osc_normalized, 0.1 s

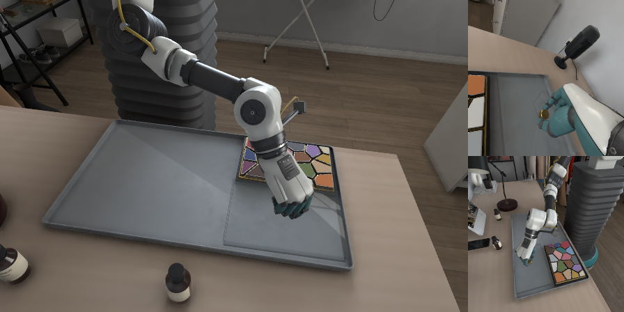R 458 -568 60, 0 -1 -100, 77 -64 1, 7, tips 16 32 124, 16 63 125, 7 44 63, -10 42 57, -22 41 51. Base. Camera 394 -935 544, -11 71 -70, 98 20 5

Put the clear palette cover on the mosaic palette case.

[-0.004, 0.008, 0.035, 0.000, 0.000, 0.000, 1.00, 0.000, 0.000, 0.000, 0.000, 0.000, 0.000, 0.000, 0.006, -0.003, 0.000, 0.000, 0.000, 0.000, 0.000, 0.000, 0.000, 0.000, 0.000]
